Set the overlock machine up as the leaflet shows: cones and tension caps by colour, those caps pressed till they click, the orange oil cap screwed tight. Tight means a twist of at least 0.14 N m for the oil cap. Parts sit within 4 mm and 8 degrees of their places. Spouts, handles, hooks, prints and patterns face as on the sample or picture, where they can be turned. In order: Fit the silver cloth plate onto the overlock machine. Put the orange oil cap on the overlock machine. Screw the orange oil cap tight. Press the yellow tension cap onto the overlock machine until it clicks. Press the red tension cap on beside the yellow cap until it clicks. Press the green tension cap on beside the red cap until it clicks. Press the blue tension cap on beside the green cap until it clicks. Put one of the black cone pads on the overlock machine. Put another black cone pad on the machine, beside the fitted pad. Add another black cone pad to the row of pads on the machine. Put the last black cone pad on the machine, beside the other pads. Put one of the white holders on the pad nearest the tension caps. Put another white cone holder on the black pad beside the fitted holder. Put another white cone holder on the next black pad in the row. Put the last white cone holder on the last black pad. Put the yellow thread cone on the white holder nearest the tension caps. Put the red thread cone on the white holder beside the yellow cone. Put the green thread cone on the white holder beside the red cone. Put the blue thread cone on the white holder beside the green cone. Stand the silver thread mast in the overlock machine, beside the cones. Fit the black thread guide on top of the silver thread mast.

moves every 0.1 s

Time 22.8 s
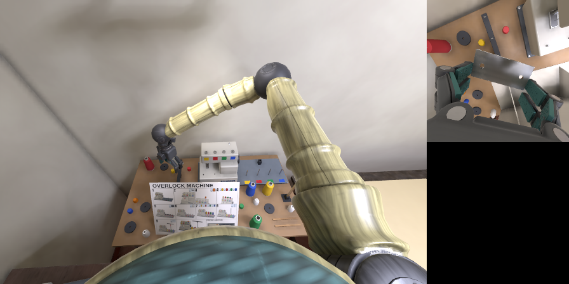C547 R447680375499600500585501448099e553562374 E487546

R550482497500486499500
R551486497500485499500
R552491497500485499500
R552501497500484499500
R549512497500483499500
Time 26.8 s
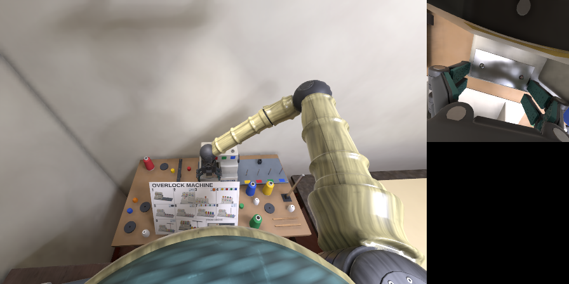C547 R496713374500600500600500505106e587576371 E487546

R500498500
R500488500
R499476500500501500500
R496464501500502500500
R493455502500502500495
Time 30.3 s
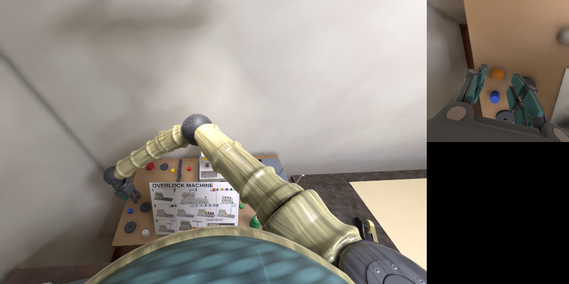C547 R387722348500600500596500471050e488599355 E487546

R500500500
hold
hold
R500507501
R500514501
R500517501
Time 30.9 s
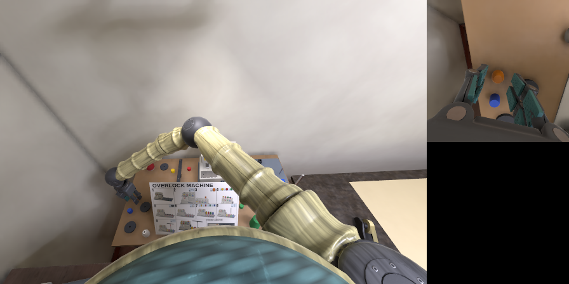C547 R387726348500600500596500471050e487602354 E487546

R500516501
R501511500500500500500
R500505500
R500501500
hold
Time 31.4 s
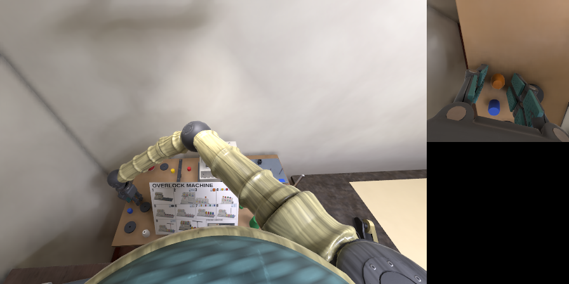C547 R387731348500600500596500471050e487606353 E487546

hold
R500500500500500500463
hold
hold
R500499500
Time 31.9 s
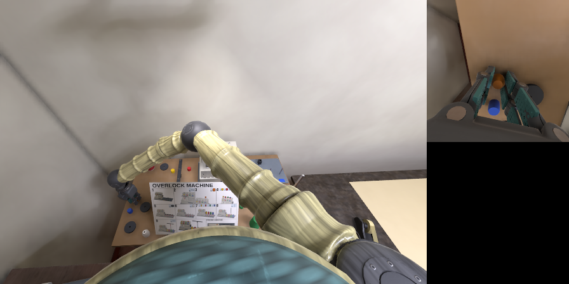C547 R387730348500600500596500471024e487606353 E487546

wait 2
R500498500
R500490500
R502480501
R510470505500498500500
R519463509499497500500
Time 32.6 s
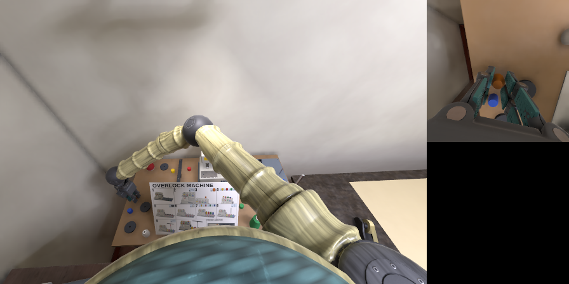C547 R389722349500600501596500472024e490599356 E487546

R524458511499497500500
R526455513499497499500
R528455513500497499500
R529456514500497499500
R531457515499497499500
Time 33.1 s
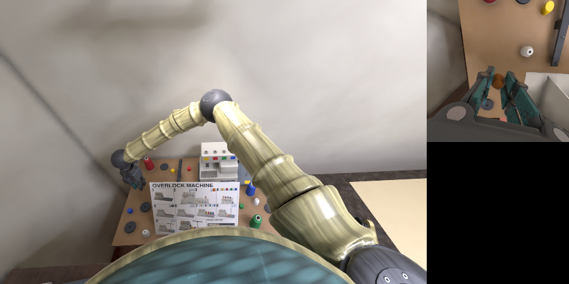C547 R403698356499600501597501477024e506579366 E487546

R533460516499497499500
R537465518499497500500
R541470520500497500500
R544475521500497499500
R546480522499497499500
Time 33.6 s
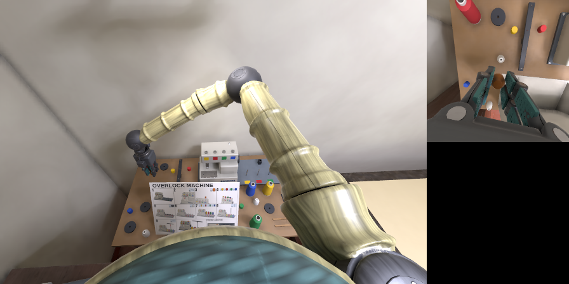C547 R423680366499600501599501483024e529565372 E487546

R547483523499497499500
R548486523500497499500
R548486523500497499500
R547486523500497499500
R547486523500497500500
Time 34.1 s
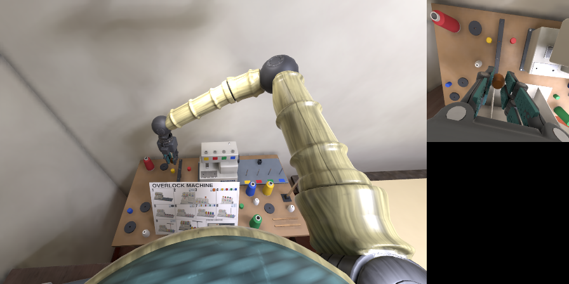C547 R450672379500600500599500489024e556557373 E487546

R547486523500497500500
R548487523500497499500
R547487523500497499500
R547489523500497499500
R548490523500497500500
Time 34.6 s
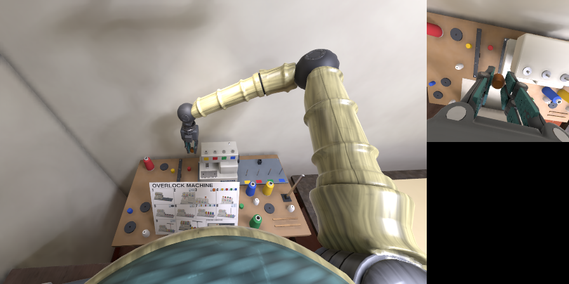C547 R476665392500600500600500495024e581553370 E487546

R549492524500497500500
R549494523500497499500
R548496523500497499500
R547497524500497500500
R548498524500497500500
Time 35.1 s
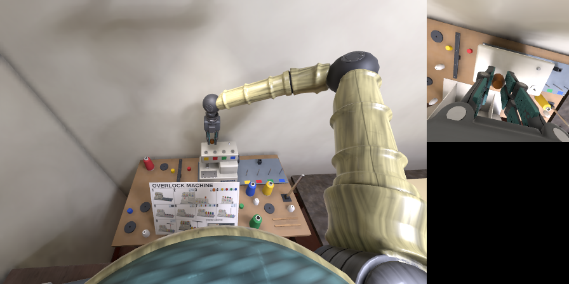C547 R503662405499600500600501501024e603553363 E487546

R548499523500497499500
R543498520500498499500
R536498517500498499500
R524502512
R513507507
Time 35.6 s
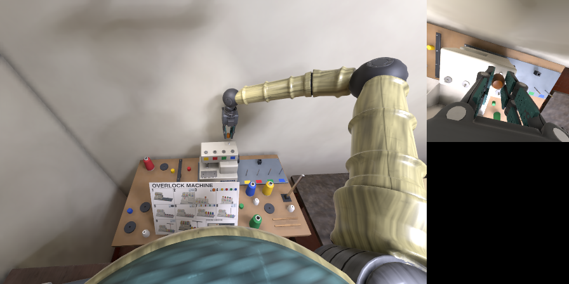C547 R524662416500600499600500505024e616555357 E487546

R505508503
R501505501
hold
hold
hold
hold
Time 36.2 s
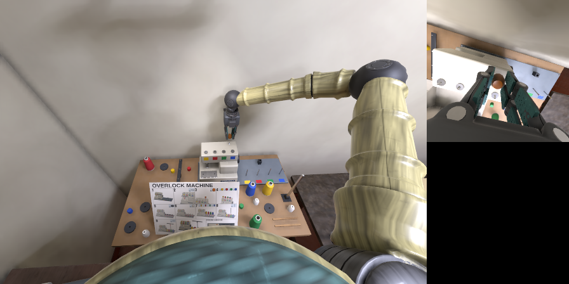C547 R526664417500600500600500505024e617556357 E487546

hold
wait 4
R500504497
R500508495
R499512494
R499514494
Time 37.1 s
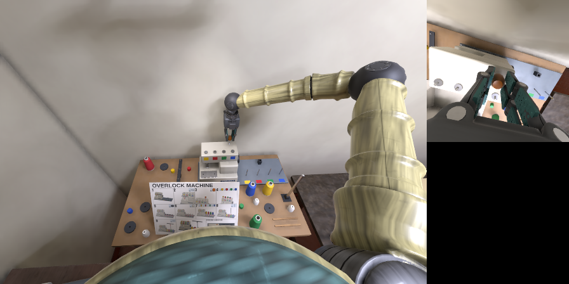C547 R526667415500600500600500505024e617557357 E487546

R499512496
R499509498
R500506499
R500505500
R500505500
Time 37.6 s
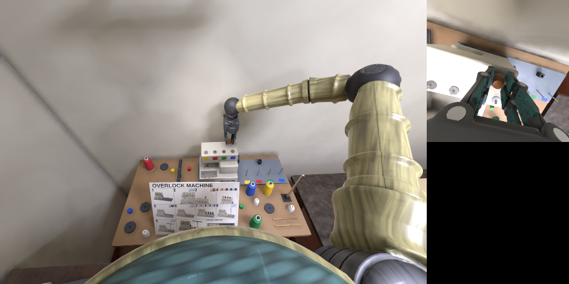C547 R526672414500600500600500505024e616559358 E487546

R500506500
R499505500
R499504499
hold
R499502499
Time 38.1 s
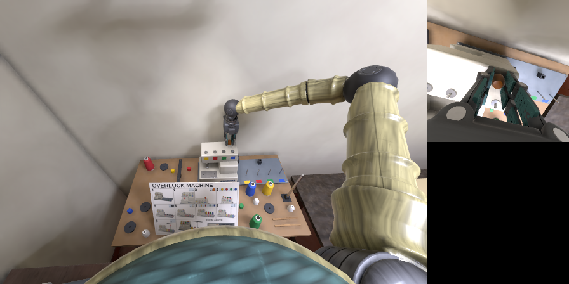C547 R526675414500600500600500505024e616560358 E487546

hold
hold
R499502499500521500500
R499502499500543500500
R499502499500551500500
R499502499500551500500
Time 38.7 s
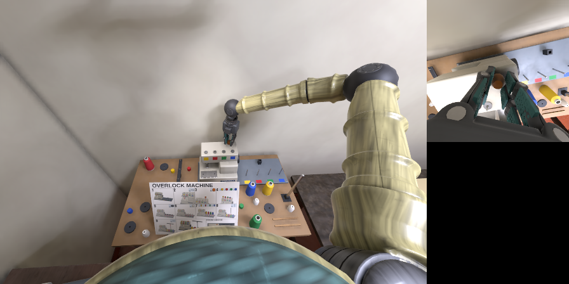C547 R526675414500600500585499447024e615559359 E487546

R499502499500551500500e489484502
R499502499500552500500
R498501499501552500500
R498501499501551500500
R498501500500551500500
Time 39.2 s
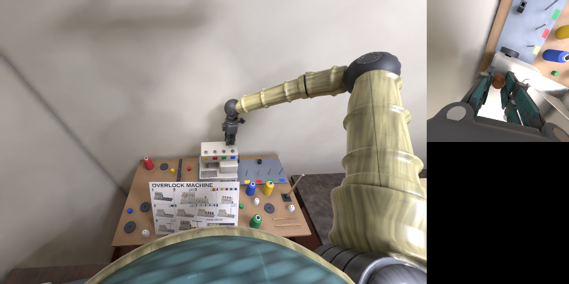C547 R526674414500600500504500400024e611552359 E487546

R498501500500552500500
R498501500500552500500
R498501500500552500500
R498501500500552500500
R498501500500551500500
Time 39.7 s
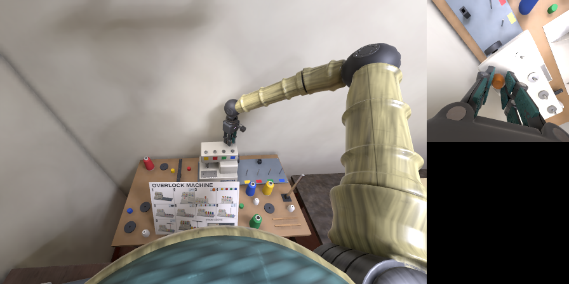C547 R526674414500600500419500441024e607547360 E487546

R498501500500551500500
R498501501500551500500
R499501501500552500500
R499501501500552500500
R499501501500552500500
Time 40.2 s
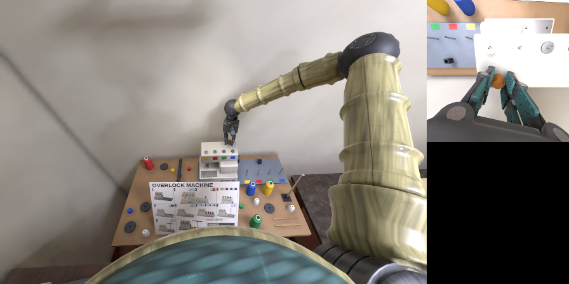C547 R526674414500600499406500533024e602541360 E487546

R499501501500553500500
R499501501500554500500e481483501
R499501501500554500500
R499501500500554500500
R499501500500554500500
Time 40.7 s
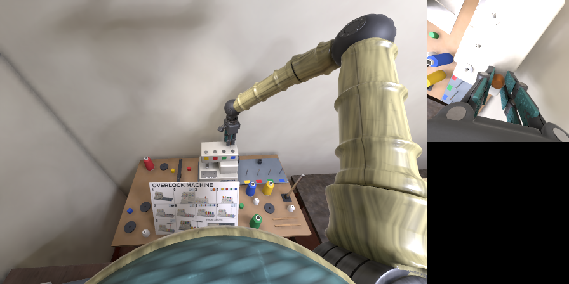C547 R526674414500600500479500598024e593532360 E487546

R499501500500549500500
R499501500500529500500
hold
hold
R499501500500500500514
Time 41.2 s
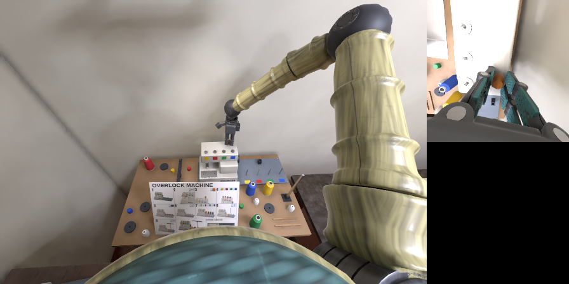C547 R526674414500600500515500599024e587528360 E487546

hold
hold
hold
hold
R500499499500485500500
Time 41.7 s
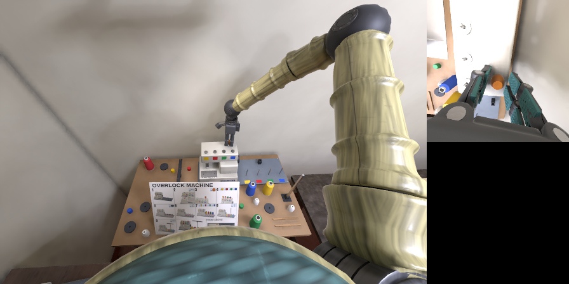C547 R526675414500600500512500599038e587528360 E487546

R500500500500463500500
R500500500500450500500
R500500500501446500500
R500500500501445500500
R500500499500447500500
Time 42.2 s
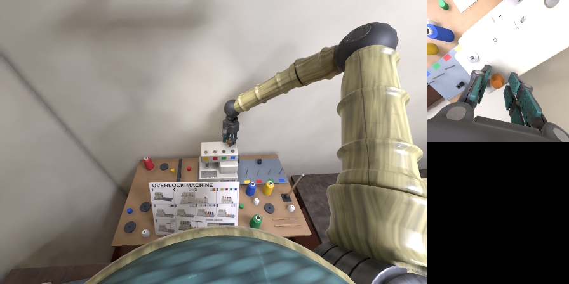C547 R526675414500600500426500567038e597536360 E487546

R499500499500448500500
R499500500500449500500
R500500500500448500500
R500500500500448500500
R499500500500449500500
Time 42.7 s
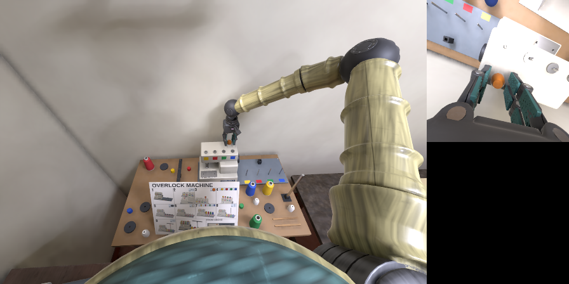C547 R526675414500600500403500475038e605544360 E487546

R499500500500448500500
R499499499500448500500e513514498
R500499499500448500500
R501501499500448500500
R500500500500450500500
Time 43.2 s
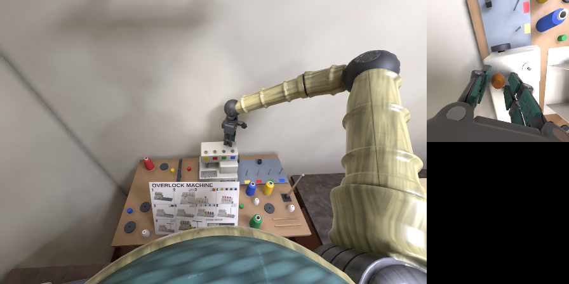C547 R526675414500600500468500405038e610551359 E487546

R499500500500450500500
R499500500500450500500
R500500499500450500500
R499499500500451500500
R499500500500451500500
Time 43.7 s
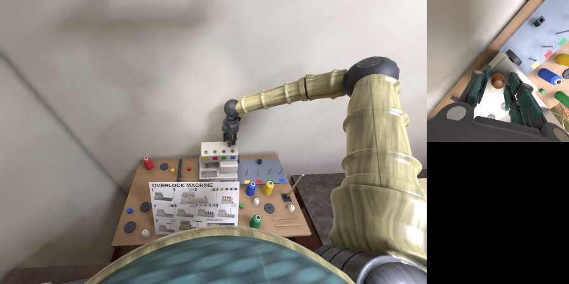C547 R526675414500600500558500419038e612555359 E487546

R499500500500450500500
R500499499500451500500
R500499499500451500500
R500500500500450500500
R499500500500450500500
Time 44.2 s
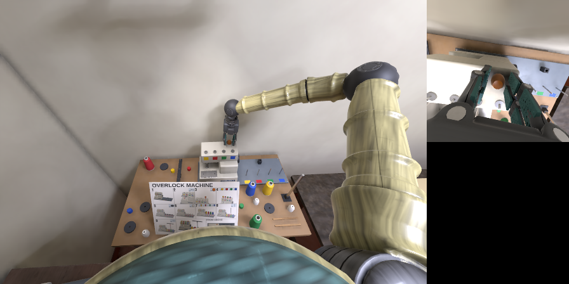C547 R526675414500600500600500500038e614558359 E487546

R499500499500450500500
R500500499500453500500
R500499500500470500500
R499499500500489500500
hold
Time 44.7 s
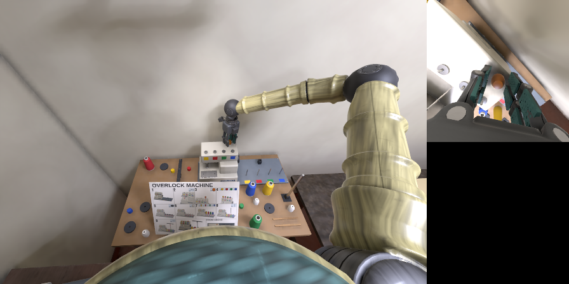C547 R526675414500600499585500553038e615559358 E487546

hold
R500500500501500500476
hold
hold
hold
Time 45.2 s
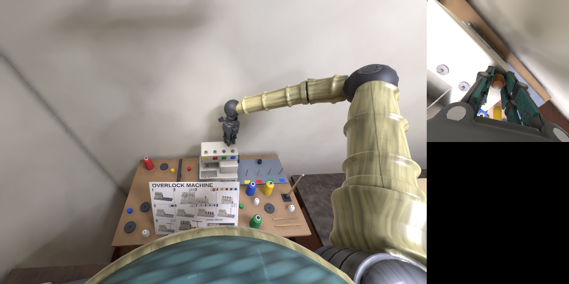C547 R526675414500600500585500553024e615559358 E487546

R499499499499503500500
R499499499500519500500
R499499499500538500500
R499499499500548500500e494490501
R499499499500550500500e485475502
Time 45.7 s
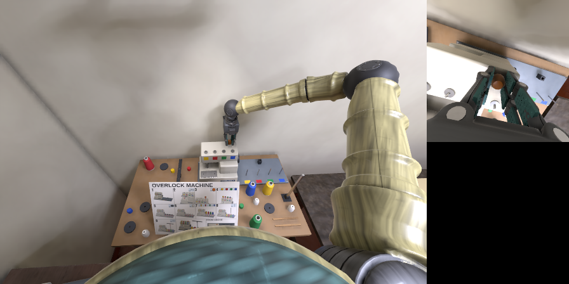C547 R526675414500600500600500498024e613557359 E487546

R499499499500550500500e484474502
R499499499500551500500
R499499499500552501500
R499499499500552501500
R499499499500552500500
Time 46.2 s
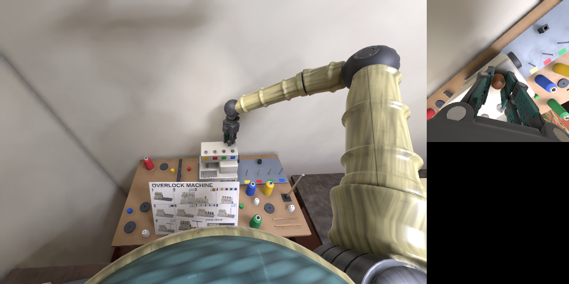C547 R526675414500600500554500416024e608548359 E487546

R498499499500552500500
R498499500500552500500
R498499500500552500500
R498499500501551500500e488486501
R498499500500551500500
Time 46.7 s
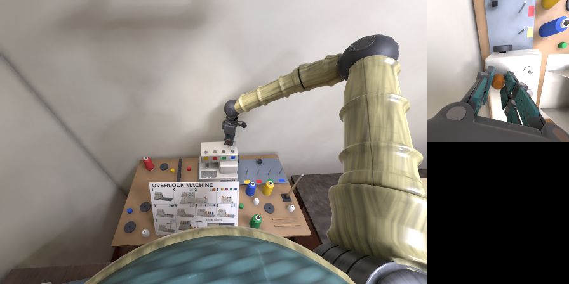C547 R526675414500600500460500409024e603542360 E487546

R498499500500553500500
R498499500501553500500
R498499500500552500500e483484500
R498499500500553500500
R498499500501554500500
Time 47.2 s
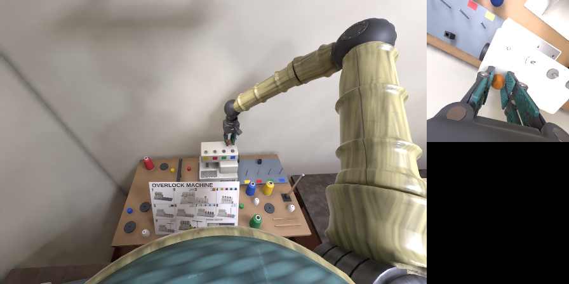C547 R526675414500600500401500486024e595534360 E487546

R498499500501554500500
R498499501500554500500e474481500
R498499501500555500500
R498499500500555500500
R498499500500554500500
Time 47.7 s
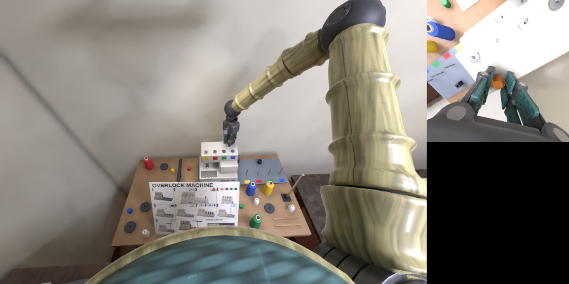C547 R526675414500600500437500578024e582525360 E487546

R499499500500554500500
R499499500500555500500e463483497
R498499500500552500500
R498499500500534499500
R499499500500513499500
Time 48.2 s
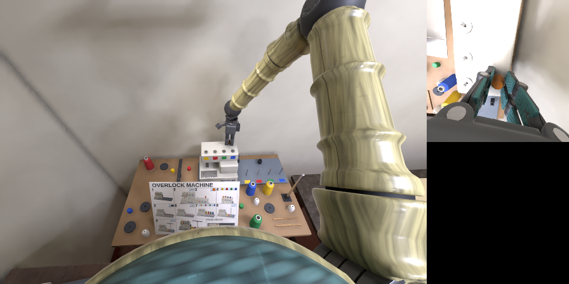C547 R526675414500600500515500599024e565517359 E487546

R499499500500502500500
hold
R499499500500499500514
hold
hold
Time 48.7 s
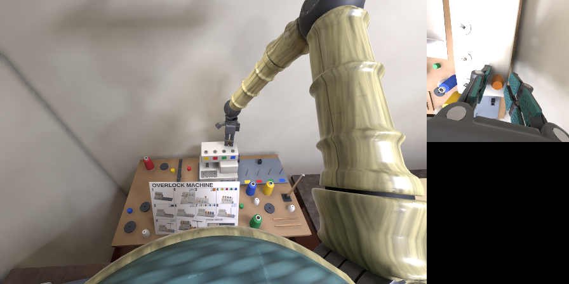C547 R526675414500600500515500599038e565517359 E487546

hold
R500500500500498500500
R500500499500480500500
R500500499500459500500
R501500500500449500500
